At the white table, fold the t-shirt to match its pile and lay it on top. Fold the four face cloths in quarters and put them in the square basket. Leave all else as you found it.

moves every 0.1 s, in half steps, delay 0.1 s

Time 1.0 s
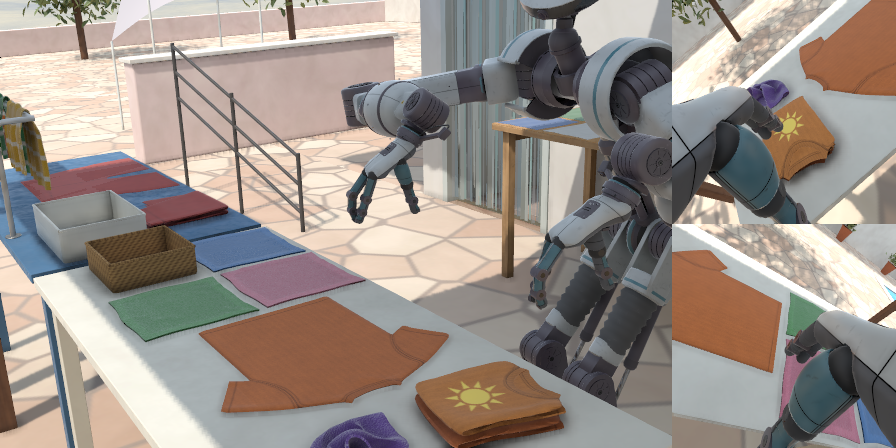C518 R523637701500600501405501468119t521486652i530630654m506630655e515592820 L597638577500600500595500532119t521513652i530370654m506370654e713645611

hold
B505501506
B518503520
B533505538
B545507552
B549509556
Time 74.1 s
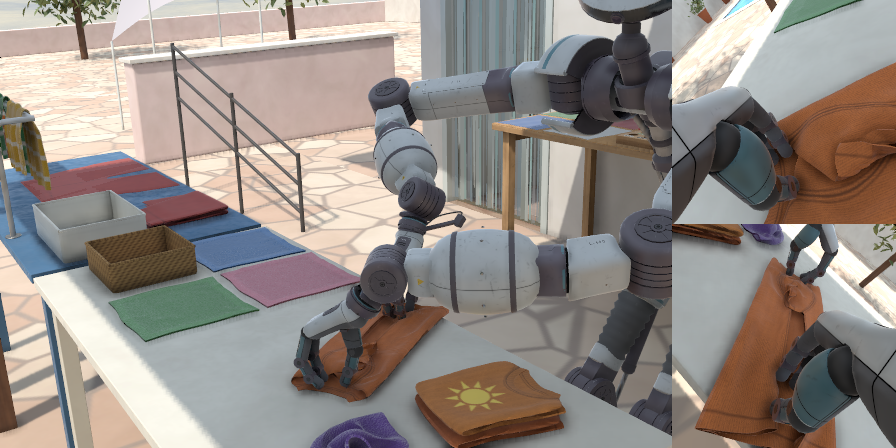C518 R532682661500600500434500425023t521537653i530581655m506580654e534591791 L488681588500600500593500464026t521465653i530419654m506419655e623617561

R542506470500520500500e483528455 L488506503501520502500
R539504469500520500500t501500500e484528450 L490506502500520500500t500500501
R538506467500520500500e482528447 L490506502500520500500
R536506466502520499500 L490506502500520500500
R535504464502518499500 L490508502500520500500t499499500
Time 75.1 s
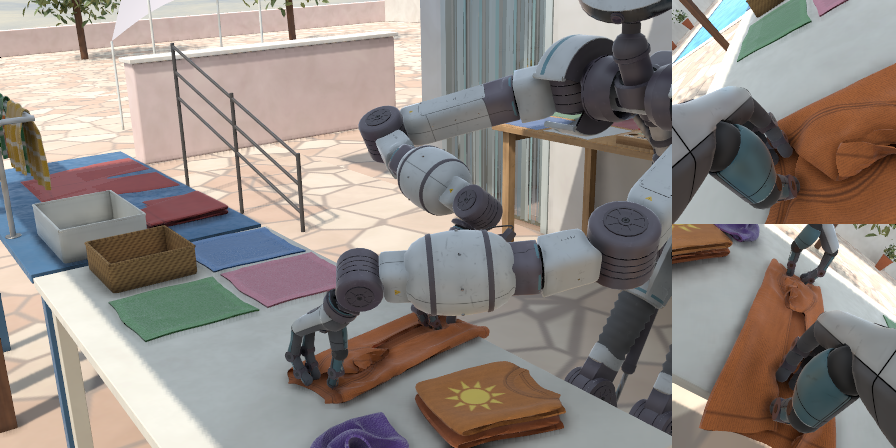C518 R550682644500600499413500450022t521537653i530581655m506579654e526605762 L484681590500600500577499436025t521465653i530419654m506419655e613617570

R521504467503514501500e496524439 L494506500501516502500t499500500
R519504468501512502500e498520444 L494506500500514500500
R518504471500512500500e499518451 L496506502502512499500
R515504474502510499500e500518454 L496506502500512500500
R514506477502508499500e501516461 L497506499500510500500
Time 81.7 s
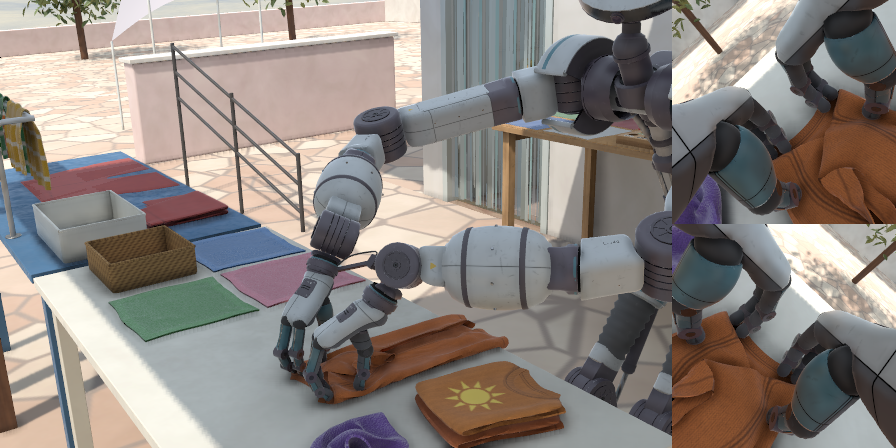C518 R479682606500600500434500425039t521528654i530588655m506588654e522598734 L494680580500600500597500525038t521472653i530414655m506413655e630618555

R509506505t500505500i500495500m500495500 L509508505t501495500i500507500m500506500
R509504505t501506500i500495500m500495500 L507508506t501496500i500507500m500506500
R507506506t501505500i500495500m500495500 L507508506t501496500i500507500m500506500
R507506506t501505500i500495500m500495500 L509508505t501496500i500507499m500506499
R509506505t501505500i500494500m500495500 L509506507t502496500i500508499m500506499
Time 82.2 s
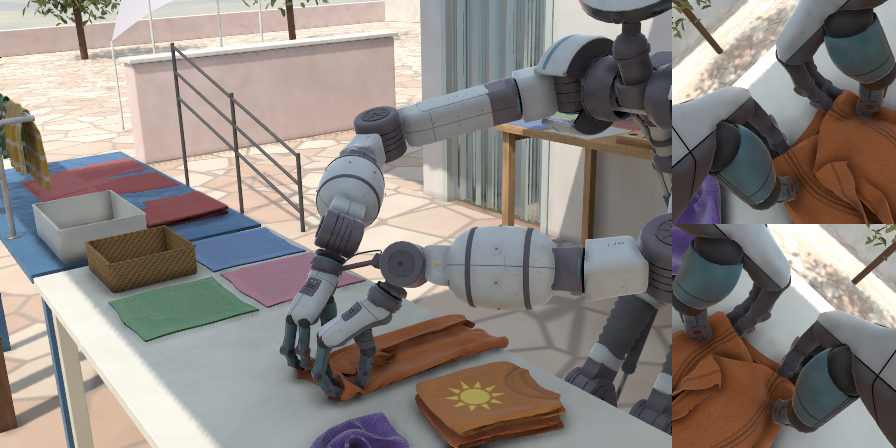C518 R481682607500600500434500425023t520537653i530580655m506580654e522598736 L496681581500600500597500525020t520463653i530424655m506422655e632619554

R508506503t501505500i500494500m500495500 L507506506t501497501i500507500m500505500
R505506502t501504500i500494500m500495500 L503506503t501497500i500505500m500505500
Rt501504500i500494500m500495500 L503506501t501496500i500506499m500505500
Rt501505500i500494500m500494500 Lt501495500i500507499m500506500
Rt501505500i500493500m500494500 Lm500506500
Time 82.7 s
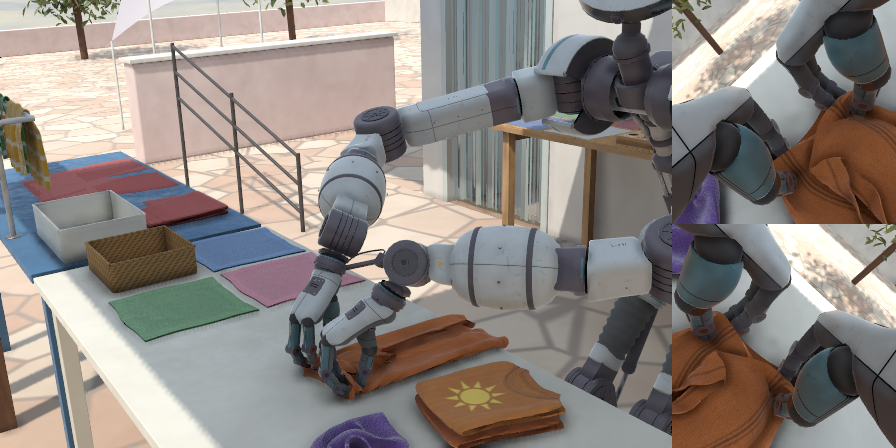C518 R482682608500600500434500425009t520543653i530571655m506573655e522598737 L497680582500600500597500525006t520458653i530433655m506430655e633619554

R500506500t501506499i500493499m500494499 L500508500t501494500i500506499m500506499
Rt501502500i500492499m500493499 Lt501499500m500507499
Rt501501499m500493499 Lt501496499i500504499m500504499
Rm500493499 Lt503483495i499511496m501506497
Rt501509498i499493498m500497498 Lt504469489i499519492m501510495
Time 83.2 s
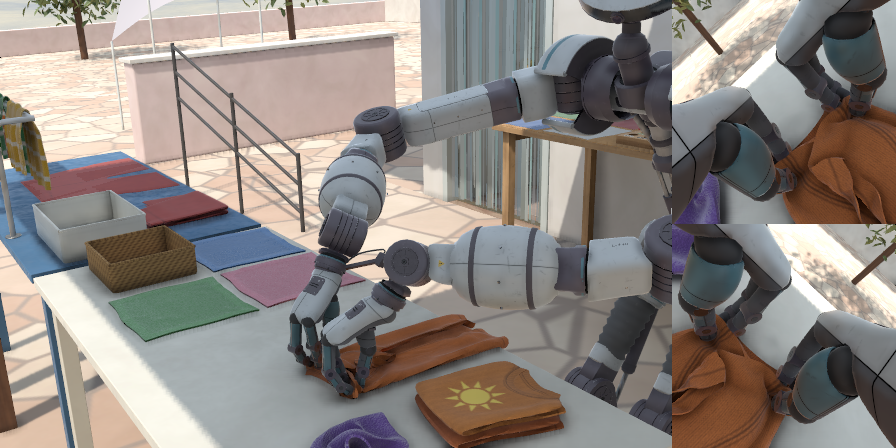C518 R482682608500600500434500425002t521543654i530564655m506566656e522598737 L497680582500600500597500525002t520458654i530436655m506435656e633619554

Rt502523493i499486494m501493496 Lt506460483i498525488m501513493
Rt504536486i498478490m501490494
Rt505539482i498474487m501488493 Lt506462483i493522489m501512493
Rt505538483i497474488 Lt507462483i496524488
hold
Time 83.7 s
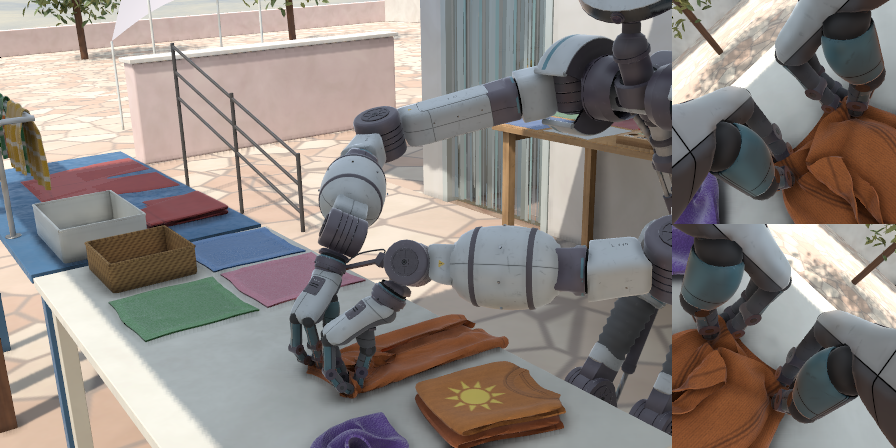C518 R482682608500600500434500425000t521546654i531563655m506565654e522598737 L497680582500600500597500525000t518455653i530438655m506436654e633619554

Rm501488494 Li498525488
Rt505539483
hold
Rm500488494
hold
Ri497474487
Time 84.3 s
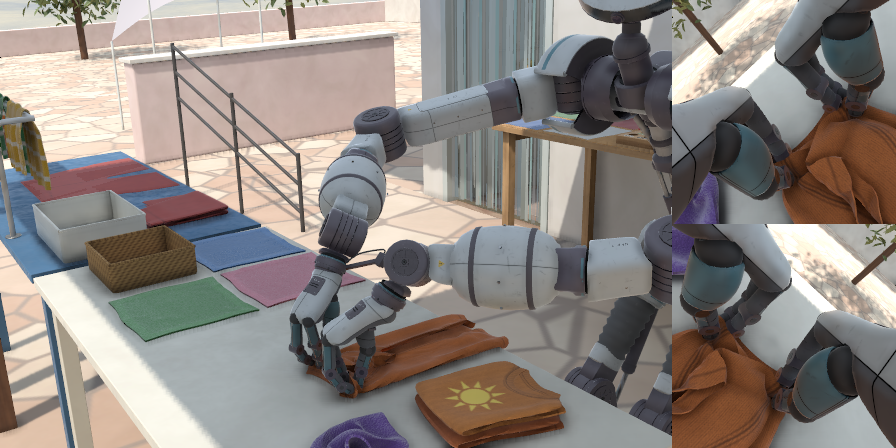C518 R482682608500600500434500425000t521546654i531563655m505564654e522598737 L497680582500600500597500525000t518455653i530438655m506436654e633619554

hold
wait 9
R501494502499500503500 L504496498499500503500e505492491
R502480504497500503500 L506484500500500504500
R505468507495500504500 L510472502499500507500
R508462508493500505500e498484527 L511462506499500507500
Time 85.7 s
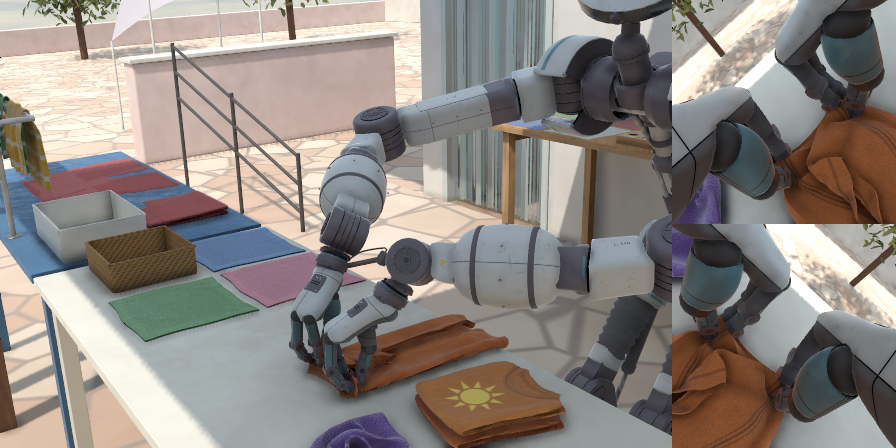C518 R483680608498600499434498425000t521546654i531563655m505564654e522597740 L498678582497600500597503525000t518454653i530438655m506436654e635618552

R513458510493500505500e499482529 L516458508497500508500
R515456511493500505500e500486530 L519456509497500508500
R521454513492502508500e500488537 L522456512498500510500
R527456517492502508500 L525456513499500509500
R528454521492500508500 L528456516498500510500
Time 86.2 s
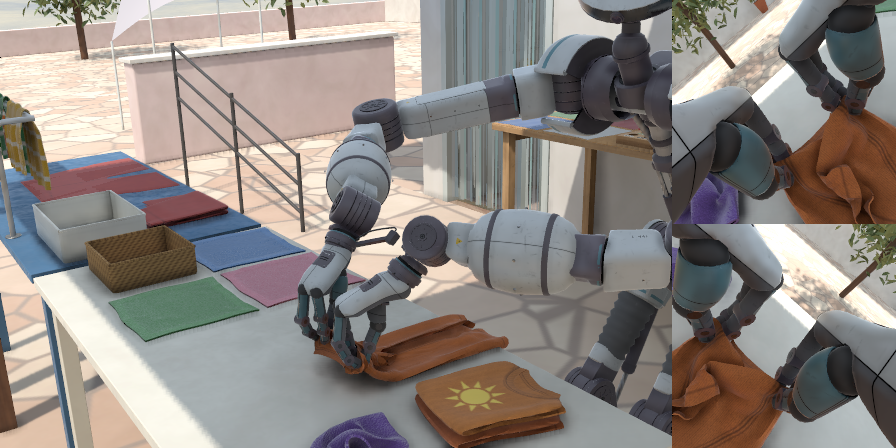C518 R487666611491599491434487426000t521546654i531563655m505564654e522594749 L503665585488599497596512525000t518454653i530437655m506436654e642616547

R532456519492500506500 L532456519498500510500
R535460522492502506500 L535460522498498510500m501513493
R537464526492502508500e506494541 L538462523498498510500e530496483
R541466526492500508500e506494541 L542466524496500510500e532496484
R544470527492500508500e509500542 L544468527496500512500e533500486
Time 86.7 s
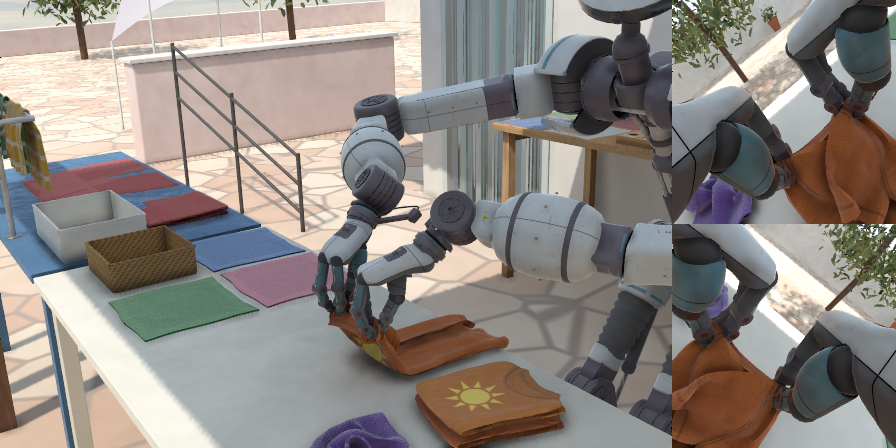C518 R496656617485597484434478428000t521546654i531563655m505564654e523593761 L512655590479598494594522526000t518454653i530437655m506436654e650615543

R545476529490502508500e510506539 L546476528498498512500
R544482527490502508500 L546482526498498510500
R541490526492502508500 L543488525498498510500
R540494524494502507500 L539494525498498510500
R538496523494502507500 L537496521498498510500
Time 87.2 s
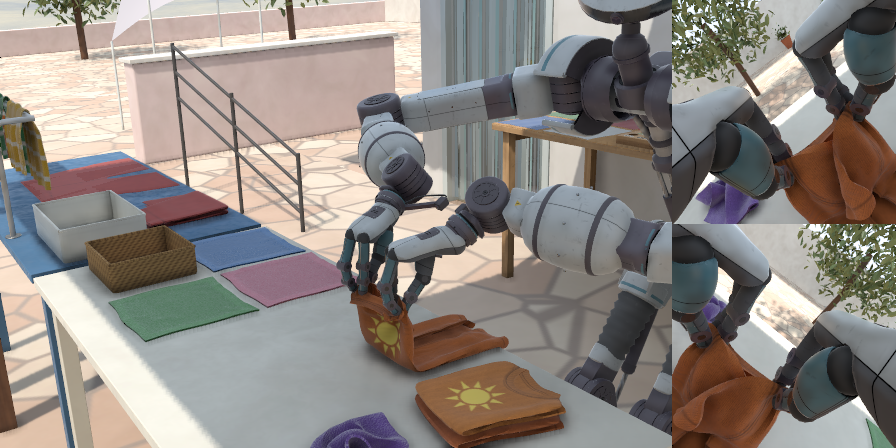C518 R508650624476594475435466432000t521546654i531563655m505564654e526596771 L524649598467594491590534527000t518454653i530437655m506436655e659618541

R537498521494500507500 L535498522498500510500e523510499
R533500521493502505500 L533498521497500508500e521506498
R527502517495502504500 L528500516498498505500e517508499
R515502509497500503500 L516502508499498503500
hold
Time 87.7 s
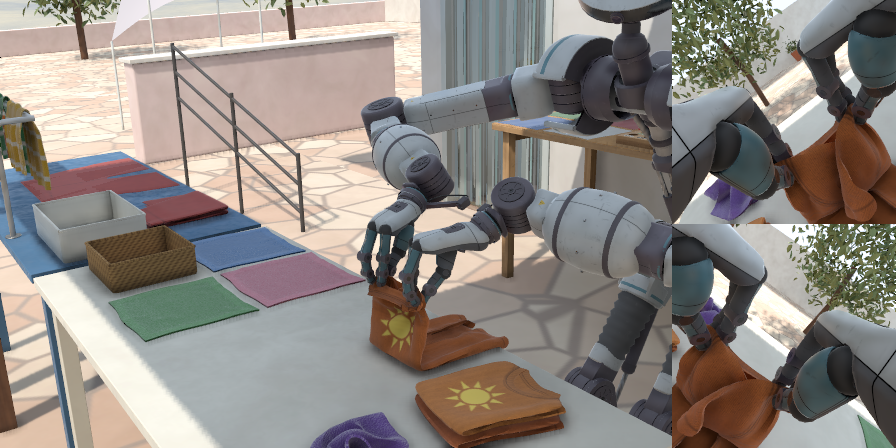C518 R516649629471591471436459434000t521546654i531563655m505564654e529599776 L532648603461591488587541527000t518454653i530437655m506436655e665621541

hold
hold
hold
R501500502
hold
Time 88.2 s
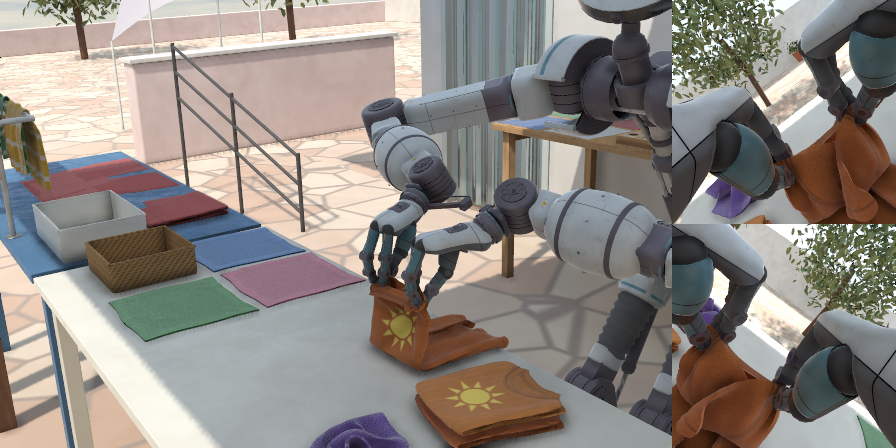C518 R516650629472591471437459434000t521546654i531563655m505564654e529599776 L532648603461591488587541527000t518454653i530437655m506436655e664621541

hold
hold
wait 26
R511502506498502501500 L512502508499500503500
R523506514495502504500 L524506516498500505500
R532510519494502507500e508514520 L532510519497498508500
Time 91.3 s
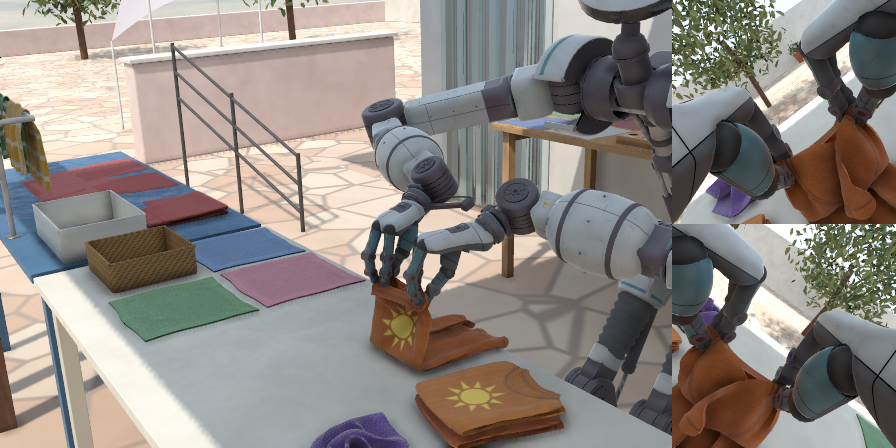C518 R518650630470590470437457436000t521546654i531563655m505564654e530601778 L534649604459591488587542527000t518454653i530437655m506436655e666623541

R535512522492502508500 L535510522496498510500
R538516523492502508500 L538514523496498512500e529522503
R539522525492502508500 L540520522496498512500
R539526525491502510500 L540526524496498510500
R540530524491502510500 L541532526496498510500
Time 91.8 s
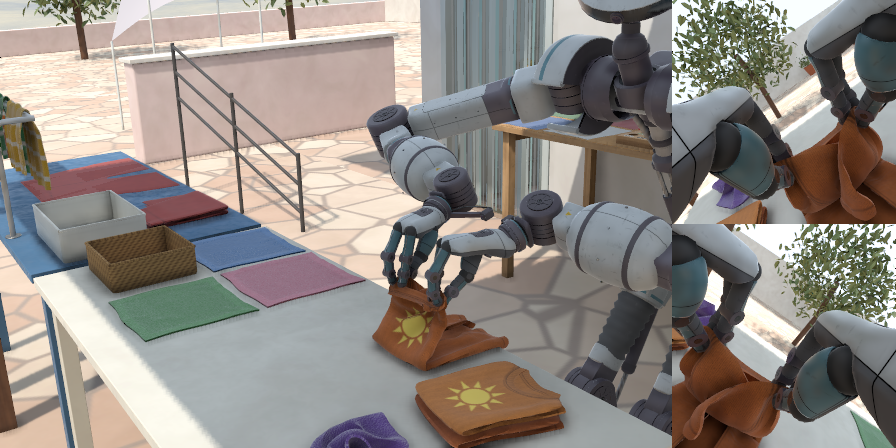C518 R528655636463585463439448440000t521546654i531563655m505564654e534608784 L544653610450585484581552527000t518454653i530437655m506436655e674630543

R540534524491502510500e518532518 L540536524496498512500
R540540522491500510500 L540538524496500512500
R535542522491502510500 L537540521496500512500e534532514
R533544521490502508500 L534542520495498513500m501513493e532530515
R529542518492500508500 L532542519495498513500e531530517
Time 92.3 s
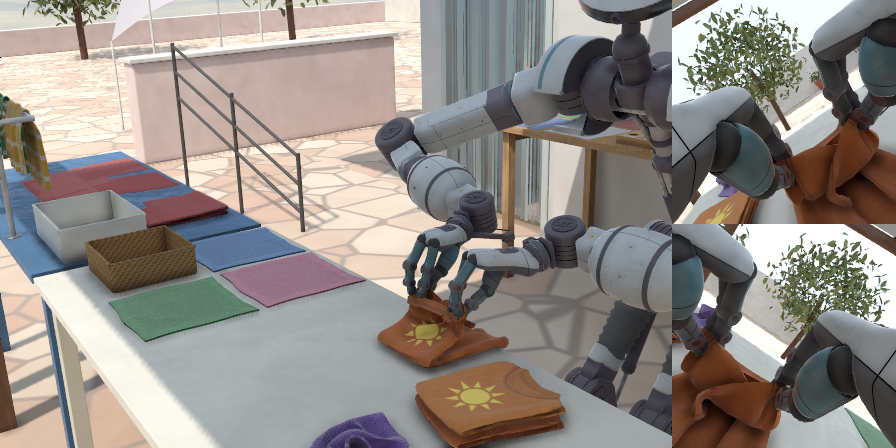C518 R538665642455578457444438446000t521546654i531563655m505564654e540618788 L554663616441578480574562525000t518454653i530437655m505436655e684639547

R527540517492500508500 L527540519496500510500
R526540515492502508500 L526540515497500508500
R521538513494502507500 L522538512497500508500
R517534510494500507500e512522502 L517534510497500508500
R515528509496500506500 L515528509499500507500i498526487
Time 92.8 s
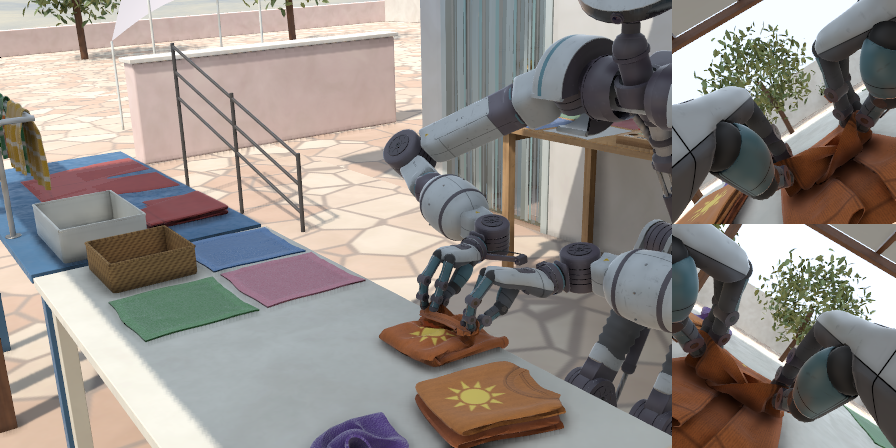C518 R544674646450572452448430451000t521547654i531563655m505564655e545626790 L560673620434572477568570523000t518454653i530437655m505436655e691646551

R507516506 L509516505
R503506501
Li497525488
L500502500
hold
Lt508462483
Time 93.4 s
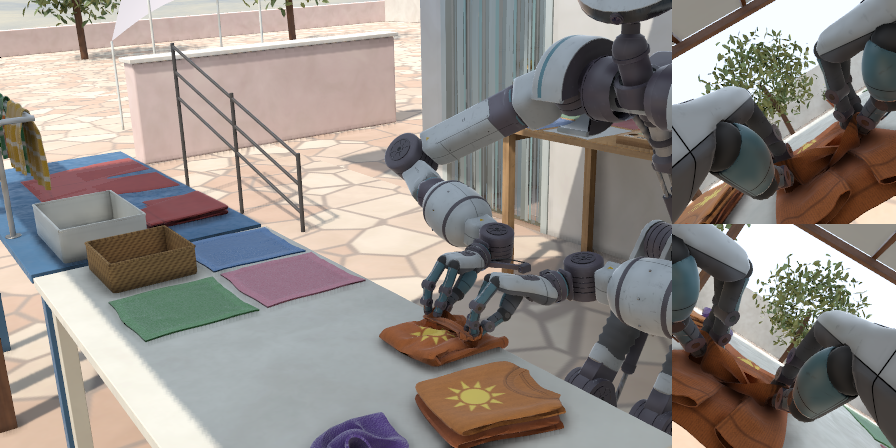C518 R545676647449571452449430451000t521547654i531563655m505564655e546627790 L561675621433571477567571523000t518454653i531439655m505436655e692648552

R498500501
R496500502 L496500500 B499501500
R492500501 L492500501 B497502500
R487500501 L488500503 B495504500
R484500504 L486500504e482502503 B494505500
R484500504 L484500502e479500502 B493506500
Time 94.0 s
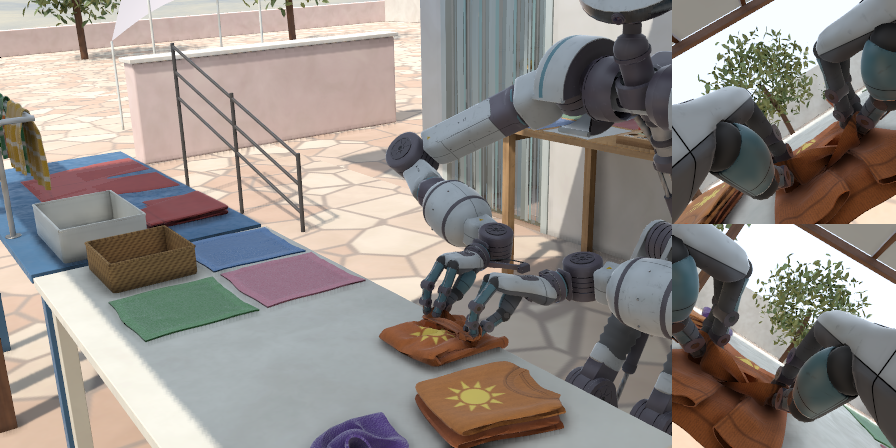C518 R545676647449571452449430451000t521547654i531563655m505564655e548626791 L561675621433571477567571523000t518454653i531439655m505436655e692648552

R484500502 L484500502 B493506501
R486500502 L486498502 B495505501
R490500502 L490500502 B497503500
hold
R496502502
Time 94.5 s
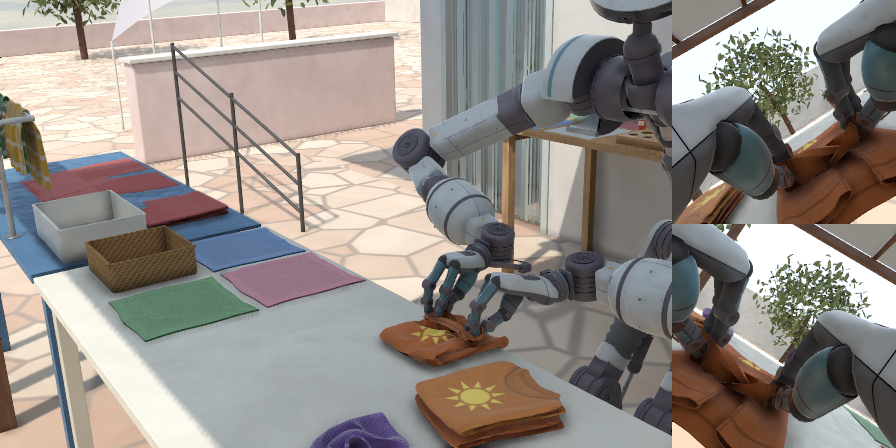C518 R545676647449571452449430451000t521547654i531563655m505564655e551625791 L561675620433571477567571523000t518454653i531438655m505436655e693649553

hold
L500500500
hold
hold
hold
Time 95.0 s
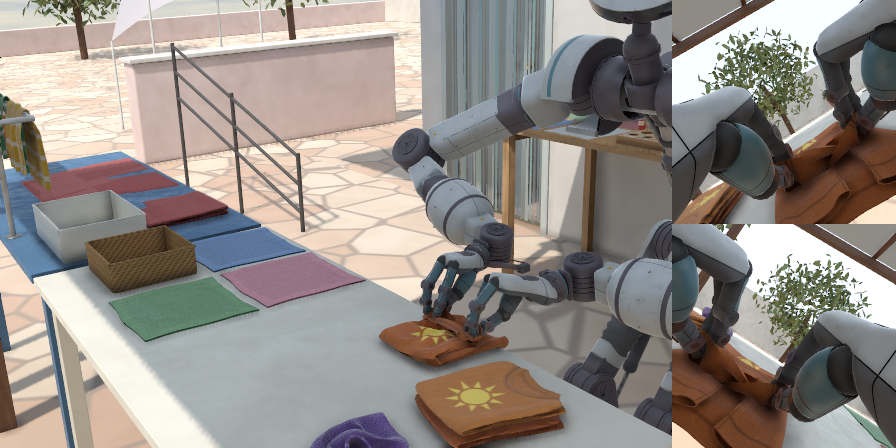C518 R545676647449571452449430451000t521547654i531563655m505564655e551624791 L561675621433571477567571523000t518454653i531439655m505436655e692649553

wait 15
R503500501502500499500 L503500501501500497500
R506502500503500497500 L506502500
R509502501 L508502499500502496500
R507502501501498497500 L508502499500502496500
R504502500
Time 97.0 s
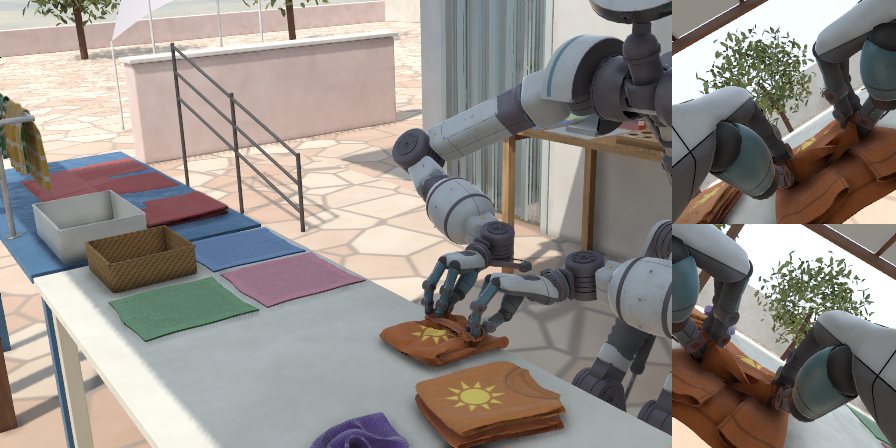C518 R547677647450573453447431450000t521547654i531563655m505564655e551624792 L563675621435573478569569523000t518454653i531438655m505436655e693648552

L503500501
hold
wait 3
Rt504532486i497479490m501492495 Lt507468487i498519491m502509495
Rt502513494i498496497m501503498 Lt505487495i499502497m501498498
Rt501495499i499512499m501513500 Lt504505499i500488500m500487499
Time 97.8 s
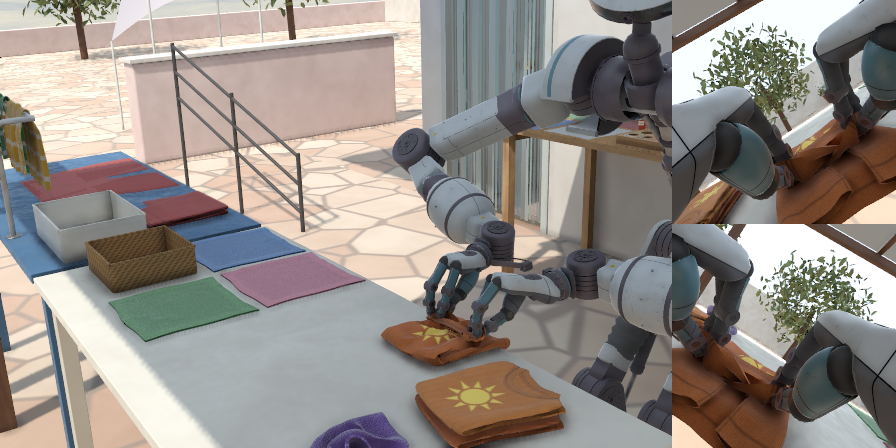C518 R547677647451573453447432449000t521547653i532563655m505564654e551624792 L563675621435573478569568523000t517454653i530438655m506435655e694648552

Rt501489500i499517501m501514500 Lt504511501i500487500m500486500
Rt501487501i499516499m500512500 Lt504513502i500484500m500488501
Rt500492501i499507500m500505500 Lt501507501i500491500m500495501
Rt500498500i499501499m500501500 Lt500502500i500497500m500499500
Ri500498500 Lm500501500
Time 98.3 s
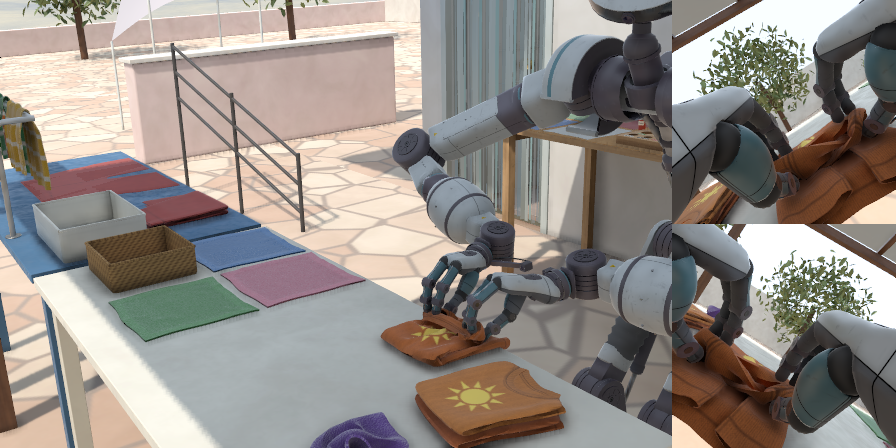C518 R547677647451573453447432449025t521536653i530581654m506580654e551624792 L563675621435573478569568523024t522464653i530420654m506419655e694648552

Rt500501500i500501500m500501500 Lt500499500
Rt500505499i500499500m499500500
Rt501509498i500496499m500498499
Rt501513497i500493498m500496499
R503500503505500496500i500494498 L503502503502500495500
R511500506511498489500t500505499i500497499 L509502507505502487500
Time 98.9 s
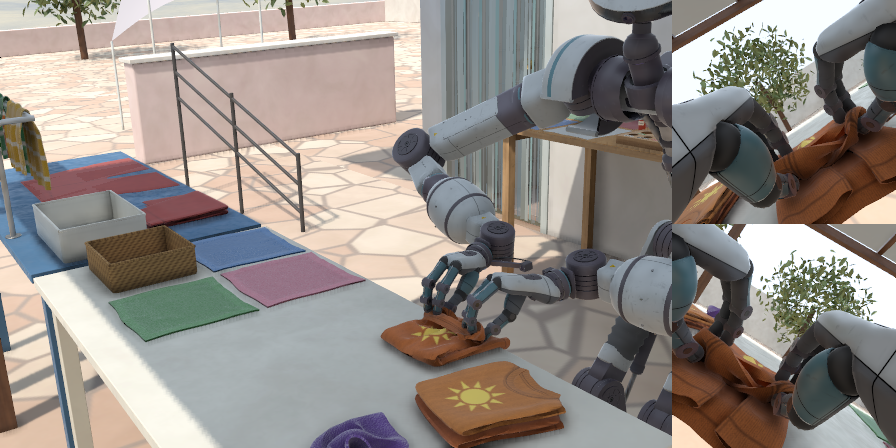C518 R547677647452574454447433448008t523548650i530574653m506577653e551624792 L563676621436574478570567524022t522463653i530421655m506420655e693648552

R516500508514496486500t500500501i500500501 L515500509506504482500
R517502510515496485500t499497501i500502501m500500501 L519500509506504478500
R521502513515496485500t499496501i500502501 L521500513506504478500e488482488
R523500514515496485500 L521500513506504478500e486482488
R526500515515496485500t500497501 L524502516507504480500e491484489
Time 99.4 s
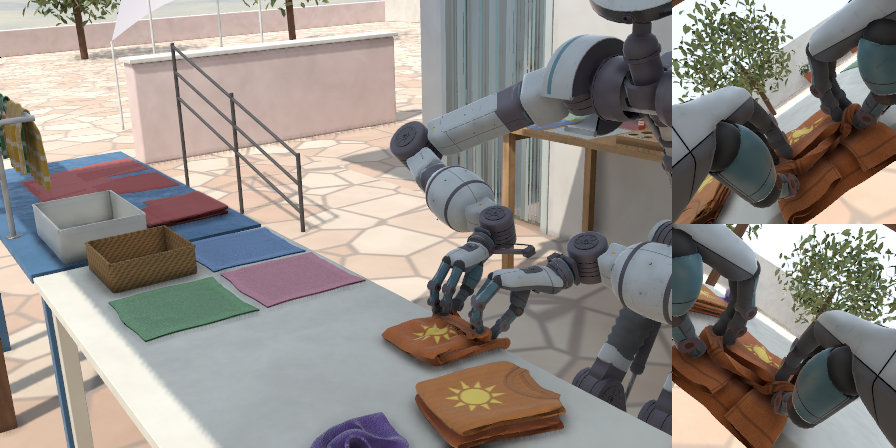C518 R553678651464586463440448438012t522545652i530576654m506578654e549619793 L569677624451586485582551524022t522463653i530421655m506420655e691644549

R527502517514496488500i500501500 L527502517506504482500
R528502516510496492500t500498501e495486504 L529502518504502488500
R531506517e501494508 L531504517
R532508519500500500500t500496501i500501501 L531508517500500500500
R530508520495500504500t500495500i500502501m500502500 L532508519498500505500
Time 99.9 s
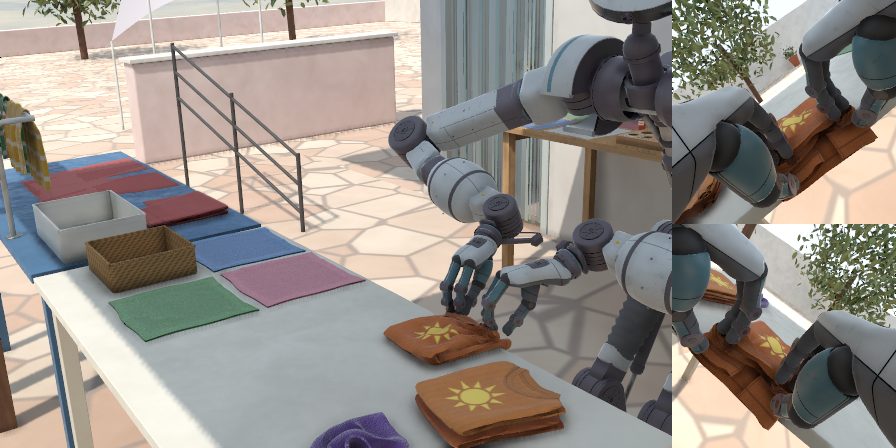C518 R561679656470590468439456434015t522541653i530577654m506577654e549617795 L577678629458590488587544524022t522463653i530421655m506420655e693643549

R530510520493500505500t500495500 L532508519498500510500
R497498497502500499500 L500498500500500500500
hold
hold
hold
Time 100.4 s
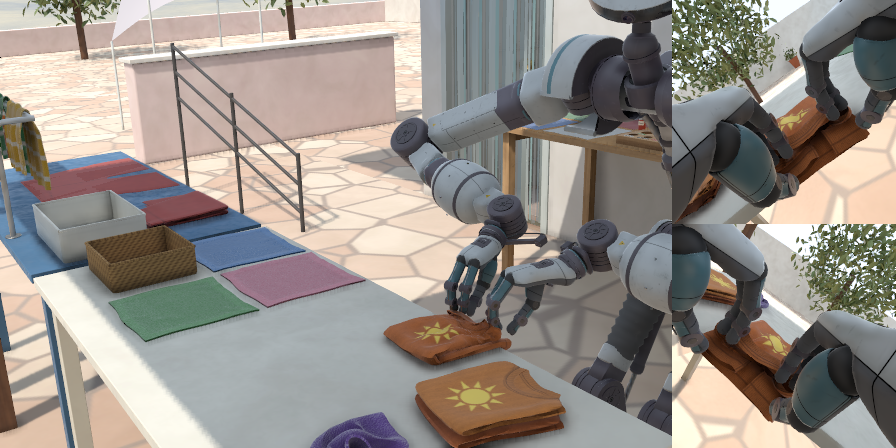C518 R562680656470590468439456434022t521537653i530579655m506579654e550618796 L578678630458590488587544524022t522463653i530421655m506420655e693644549

hold
R500498500
hold
hold
hold
Re513514510
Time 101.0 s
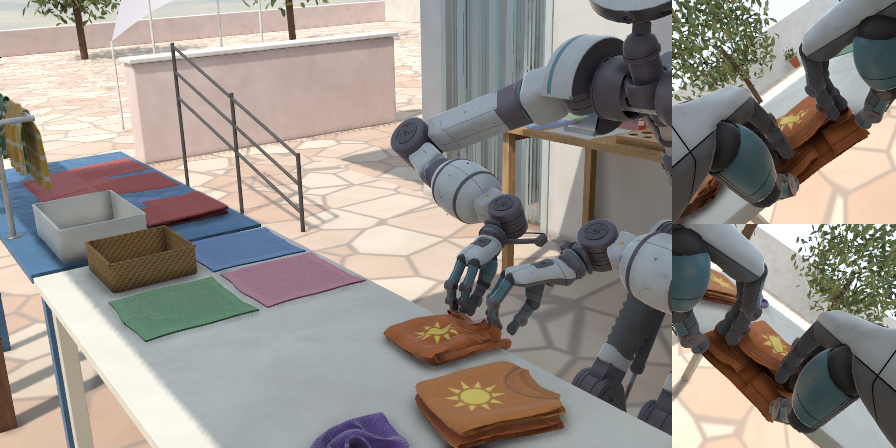C518 R562679656470590468439456434022t521537653i530579655m506579654e550618796 L578678630458590488587544524022t522463653i530421655m506420655e693644549

Re524526516
Re527530517
Re526528515
Re526528515
Re528528514
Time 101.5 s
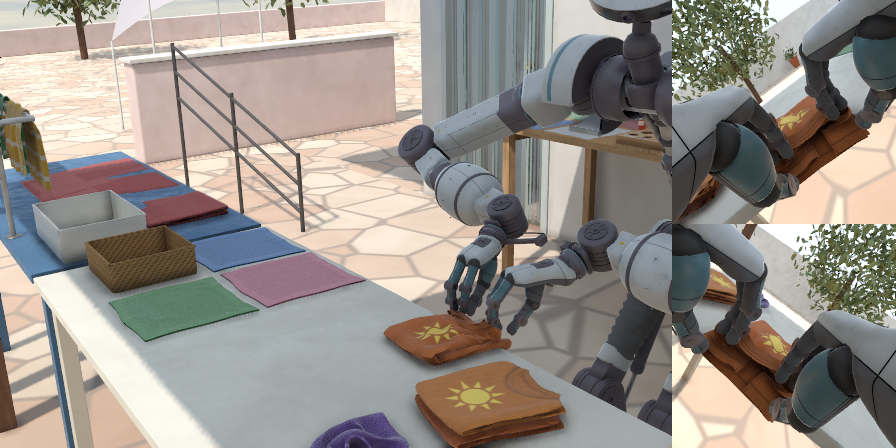C518 R562679656470590468439456434022t521537653i530579655m506579654e557625800 L578678630458590488587544524022t522463653i530421655m506420655e693644549

Re528530514
R500500500e527528513
Re529528512
Re531528511
Re531530511
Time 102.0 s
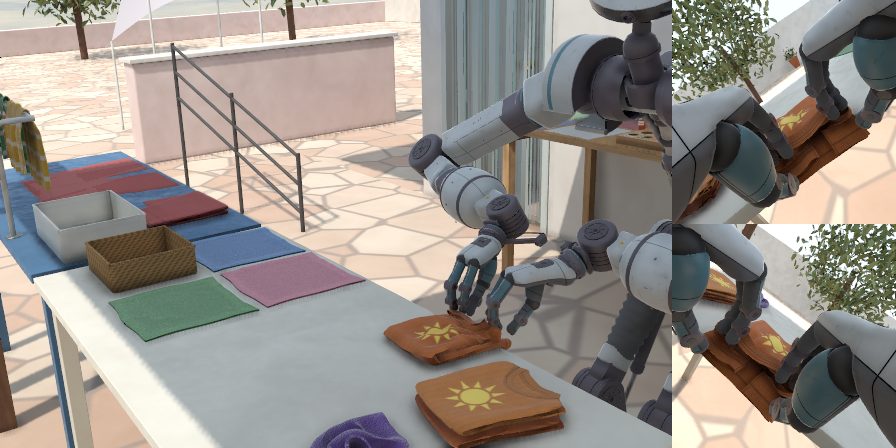C518 R562680656470590468439456434022t521537653i530579655m506579654e565633803 L578678630458590488587544524022t522463653i530421655m506420655e693644549

Re532532510
Re532530510
Re534530508
Re535532507
Re535532507
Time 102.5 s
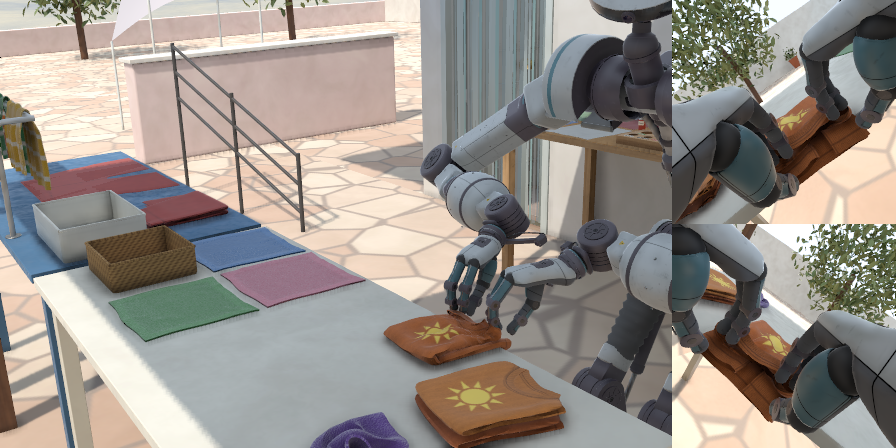C518 R562680656470590468439456434022t521537653i530579655m506579654e573641806 L578678630458590488587544524022t522463653i530421655m506420655e693644549

Re537532506
Re539532505
Re541534505
Re543534504
R500500500e544534501
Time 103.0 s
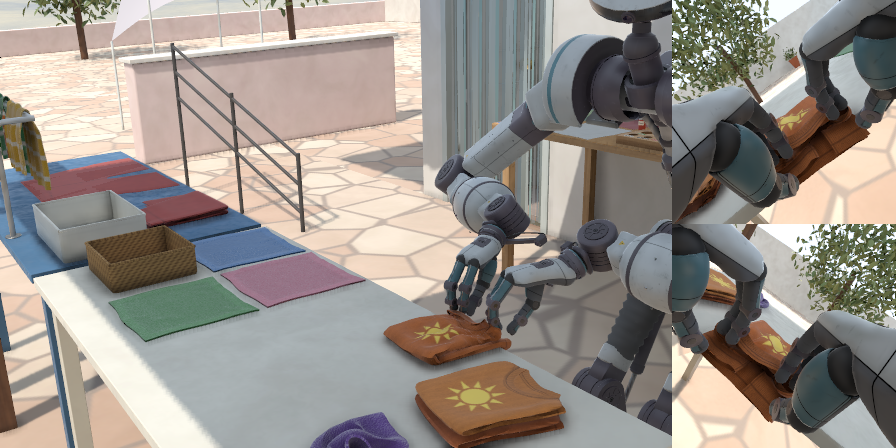C518 R562680656470590468440456434022t521537653i530579655m506579654e584650807 L578678630458590488587544524022t522463653i530421655m506420655e693644549

Re546534500
R501500502496500502500e546530502
R504504505492500508500e545518514
R508506508488500512500
R508508510484498513500
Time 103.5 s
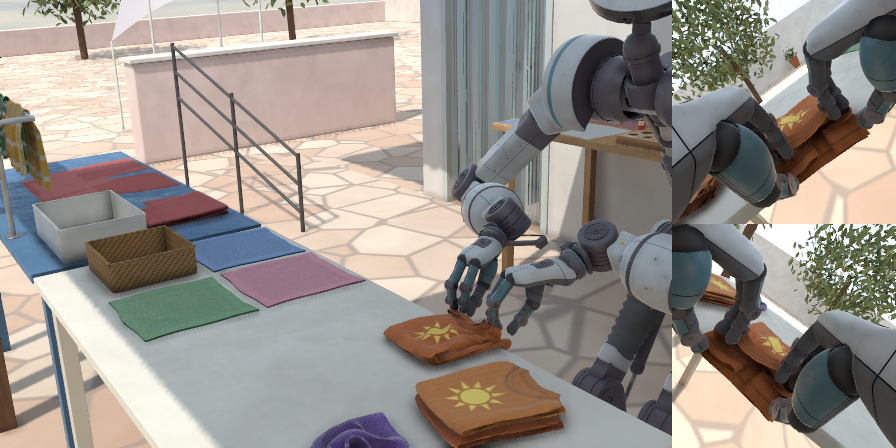C518 R563680657466587463442450436022t521537653i530579655m506579654e596655810 L578678630458590488587544524022t522463653i530421655m506420655e693644549

R510510513482494514500
R506506515481492517500
R504504516482492514500
R501504517485490511500
R497504519489486509500e521476530
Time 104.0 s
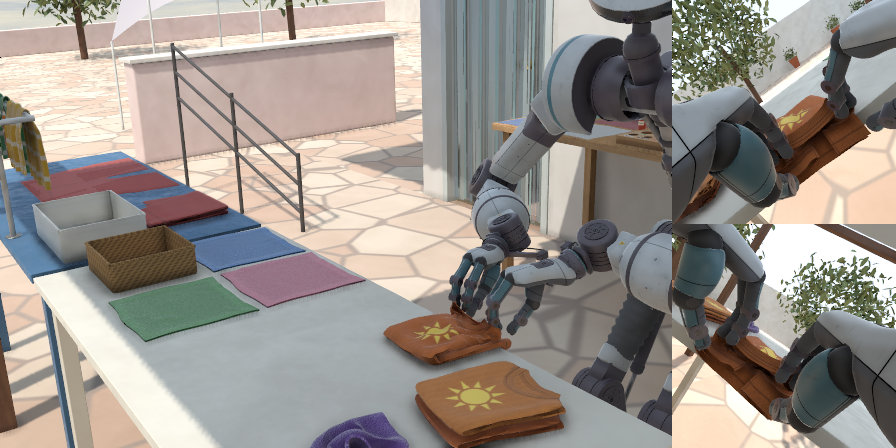C518 R564681660460575448453434441022t521537653i530579655m506579654e609653819 L578678630458590488587544524022t522463653i530421655m506420655e693644549

R493500520493484505500e500464532
R486494523495480504500e490456534
R478484531495474504500e488448538
R474478537496470502500
R471472540496468502500
